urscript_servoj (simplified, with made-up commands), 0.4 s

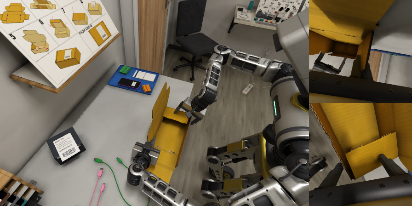R joints 87 20 -96 110 -114 87 8, 416 -24 71, 32 -4 -95, 94 -9 32, 95. L joints 47 38 -46 63 -56 75 -90, 525 151 56, 3 -93 -36, 100 1 4, 3. Torso joints 383. Base. Camera 410 525 770, 20 -63 -75, -94 -35 5
right: servoj([1.5130, 0.3412, -1.6754, 1.9271, -1.9903, 1.5253, 0.1447])
right: rq_move(35)
left: servoj([0.8153, 0.6621, -0.7978, 1.1004, -0.9777, 1.3106, -1.5781])
left: rq_move(249)
set_torso([0.383])
set_base([0.000, 0.000, 0.0000])

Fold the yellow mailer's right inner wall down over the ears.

right: servoj([1.5310, 0.4685, -1.6255, 1.8364, -1.7203, 1.4323, -0.7412])
left: servoj([0.7997, 0.6521, -0.7932, 1.0942, -0.9690, 1.3091, -1.6003])
left: rq_move(255)
set_base([0.000, 0.000, -0.0003])
